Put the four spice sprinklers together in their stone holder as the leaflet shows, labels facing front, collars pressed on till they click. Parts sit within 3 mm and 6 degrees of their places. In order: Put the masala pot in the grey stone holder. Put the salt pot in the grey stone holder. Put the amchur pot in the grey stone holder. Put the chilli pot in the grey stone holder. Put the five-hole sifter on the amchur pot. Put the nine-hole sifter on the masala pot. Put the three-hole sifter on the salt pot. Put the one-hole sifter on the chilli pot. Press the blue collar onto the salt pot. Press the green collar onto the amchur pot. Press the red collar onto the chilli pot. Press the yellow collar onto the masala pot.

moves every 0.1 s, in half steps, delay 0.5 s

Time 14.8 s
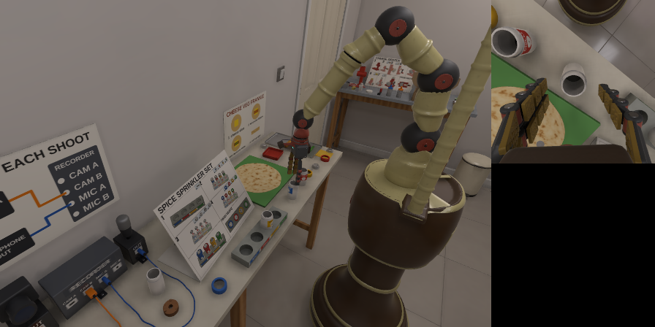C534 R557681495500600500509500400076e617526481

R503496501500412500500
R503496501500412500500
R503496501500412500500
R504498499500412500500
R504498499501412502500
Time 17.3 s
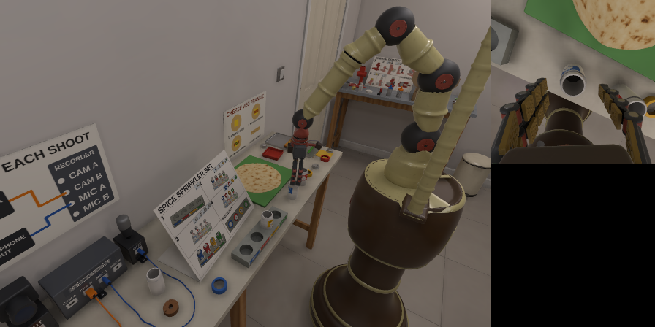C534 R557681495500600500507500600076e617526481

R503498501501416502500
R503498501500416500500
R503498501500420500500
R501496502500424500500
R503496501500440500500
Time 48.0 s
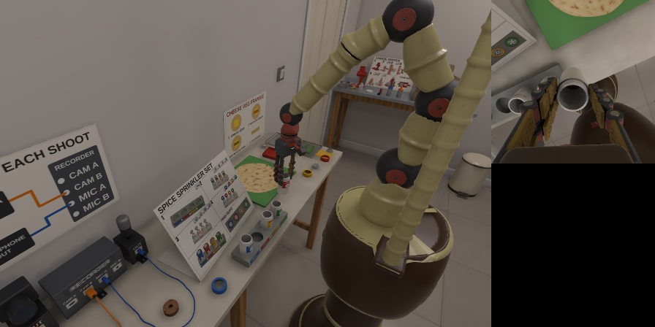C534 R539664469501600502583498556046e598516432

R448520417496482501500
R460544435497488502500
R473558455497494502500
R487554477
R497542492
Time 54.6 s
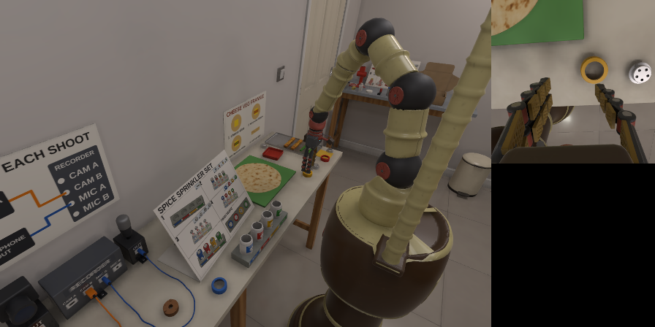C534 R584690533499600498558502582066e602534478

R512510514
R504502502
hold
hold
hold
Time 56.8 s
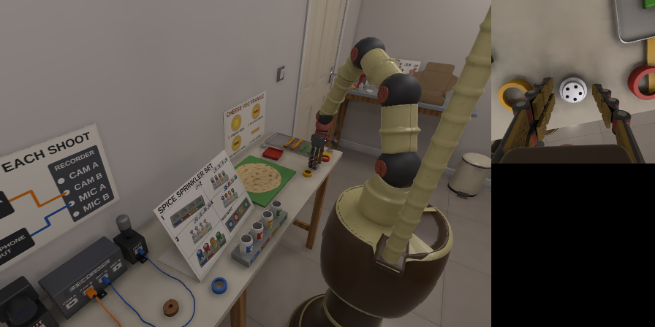C534 R599704558500600499571501570054e608549497

hold
hold
hold
hold
R499472496
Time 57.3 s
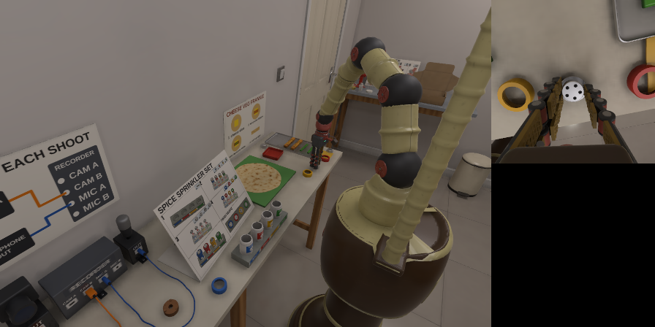C534 R600704558500600500571500570032e608549497

R497444492
R486422478501498502500
R473422455500494500500
R455440431500490500500
R441462410498488501500
R434476400497486499500
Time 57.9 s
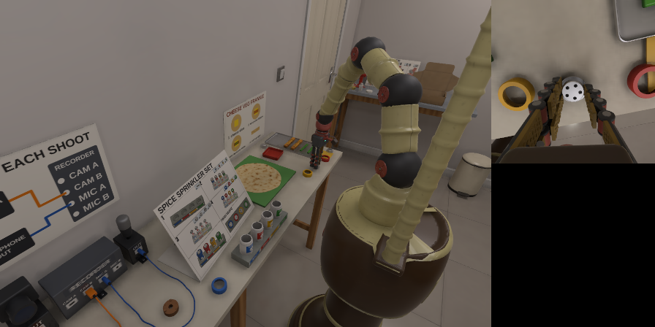C534 R600703557500600500571500570032e608548496

R433478398497482499500
R435480397498482501500
R435480397498482501500
R434480395498480501500
R434480395497478502500
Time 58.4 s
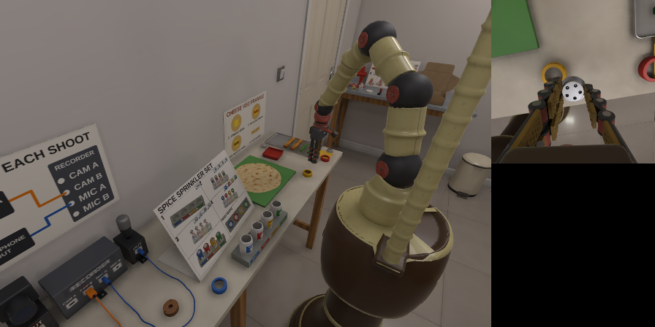C534 R591687544500600501566499575032e605534480

R434480395497480502500
R432478396497480502500
R432478396498480501500
R433480398497480502500
R433480398498480504500
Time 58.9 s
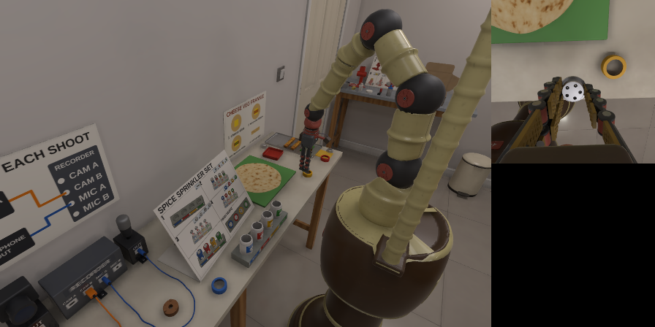C534 R573682517501600501553498585032e598526462

R434480400497482502500
R435480401497484502500
R439482406497486502500
R444486415497488502500
R451490425497490502500
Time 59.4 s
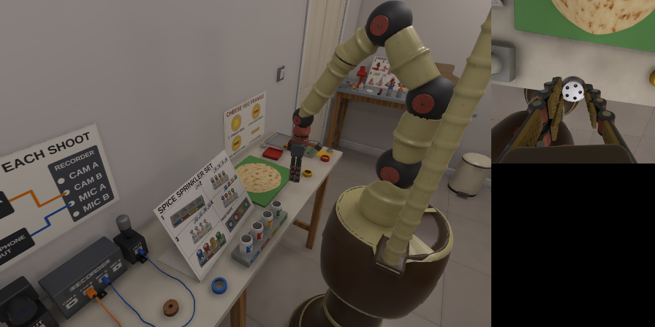C534 R556677490501600501537498593032e595521446

R464496445497492502500
R478500462
R490500480
hold
R503498501
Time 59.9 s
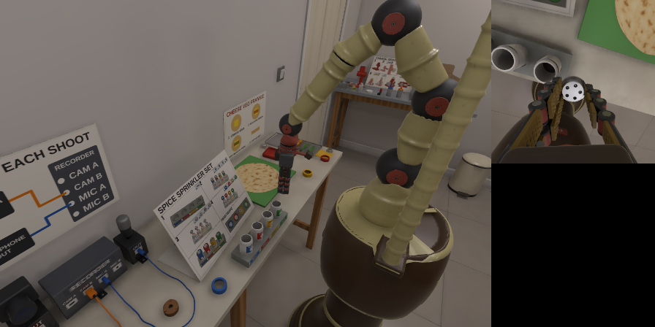C534 R539673465501600502524498597032e593518434

hold
hold
hold
hold
R504498502
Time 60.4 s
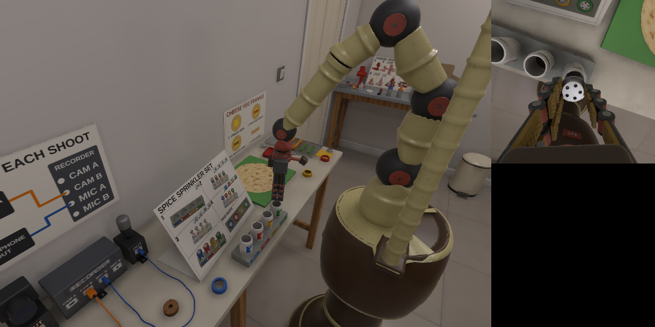C534 R533673456500600500520500598032e590519431

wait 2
R503496501
hold
R501504502
R501520502
R499528503
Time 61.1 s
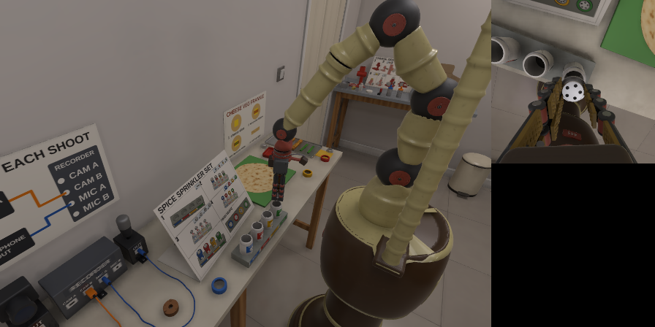C534 R533673456500600500520500598032e590519431

R499524503
R501516502
R504512499
R504512499
R503512501
R501510502
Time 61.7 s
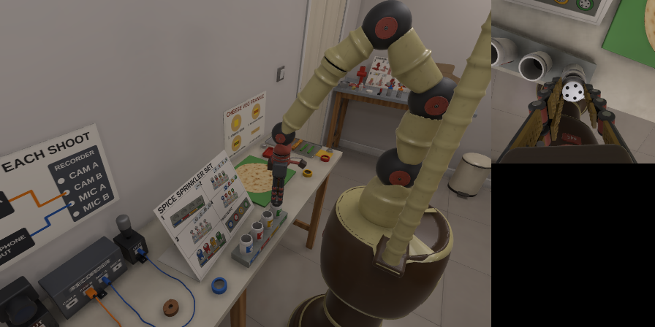C534 R533678456500600500520500598032e587521433

hold
hold
R504500499500500500513
hold
hold
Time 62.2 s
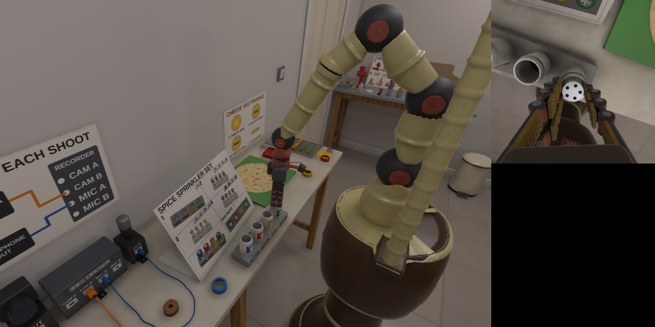C534 R533682456500600500520500598032e583523434

hold
hold
hold
hold
hold
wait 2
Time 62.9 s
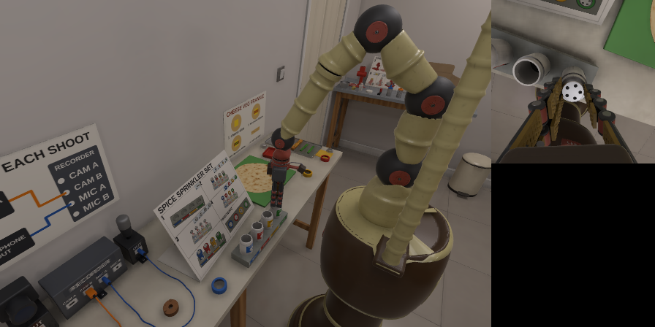C534 R533682456500600500520500598034e583523435

R504472502
R508446509
R529442536
R554460568500504500521
R567484592500506500500
R572506603500508500500
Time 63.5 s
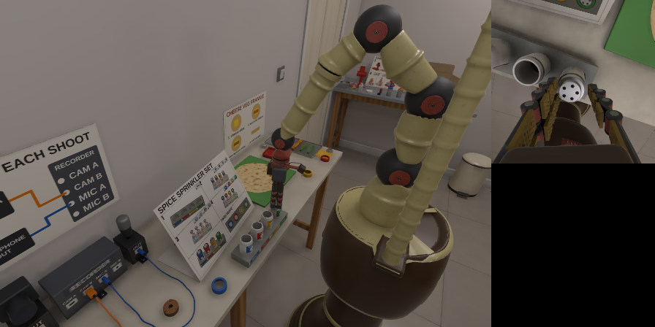C534 R533682456500600500520500598045e583523435

R575516607502508499500
R576518605503508498500
R577516603503508498500
R578516604503510498500
R576516606503510498500
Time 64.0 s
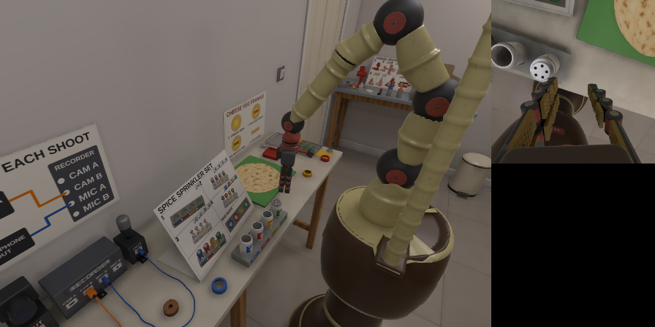C534 R544672471499600499523501597046e594518435

R578516604502510496500
R578516604502510496500
R576516606503512498500
R575516604503512498500
R577516603503510498500
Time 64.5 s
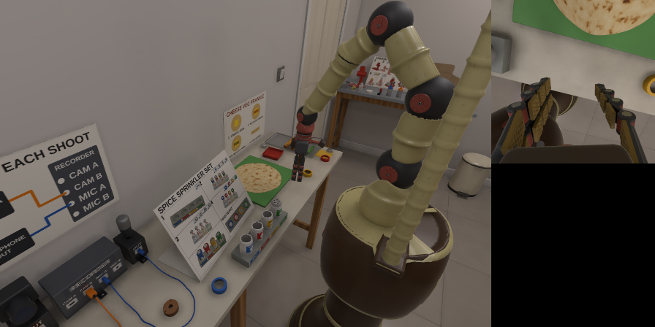C534 R563677499499600499531501595066e597521449

R577516603503510498500
R575516604503510498500
R574516602503510498500
R574516602503510498500
R576516601502510499500
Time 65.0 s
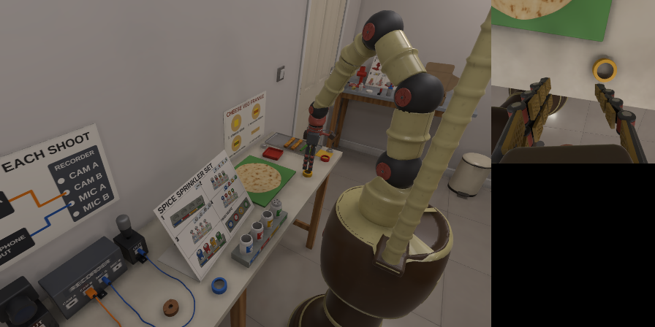C534 R582682527499600499540502592066e602528467

R576516601502510499500
R576516601503510498500
R574516602503510498500
R573514600503508498500
R571516597503506498500
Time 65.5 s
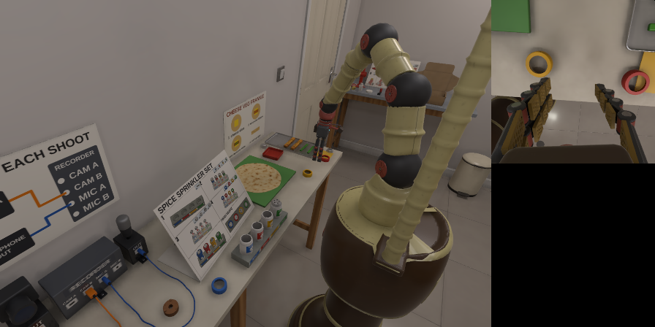C534 R601687555499600499548501588066e610537485

R564518587503506498500
R556518575502506499500
R542516556
R527514535
R512508514
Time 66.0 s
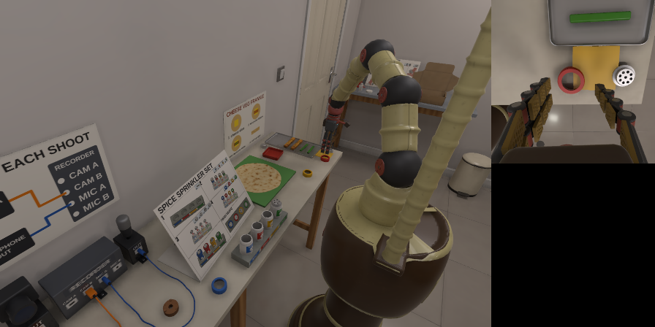C534 R621692583499600499555501584066e619552502

hold
hold
R501496497
hold
hold
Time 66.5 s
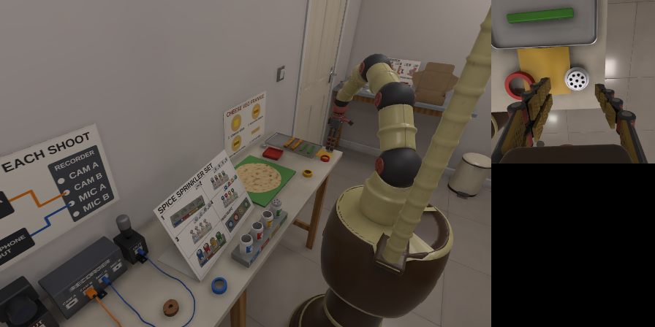C534 R632698598500600499557501582066e626566513

hold
R499496496
hold
hold
hold
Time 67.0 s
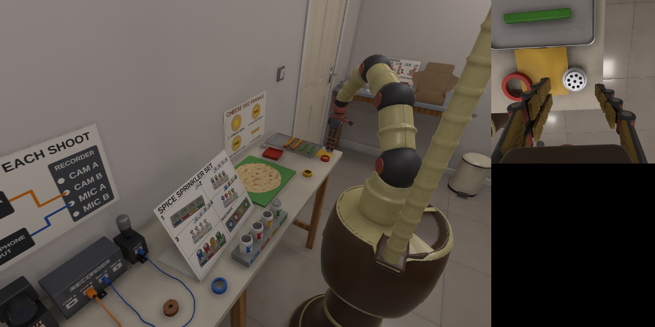C534 R632698599500600499557501582066e626566514

R495510503502502499488
R492522510
R493528507500500500500
R498522504
R501510497
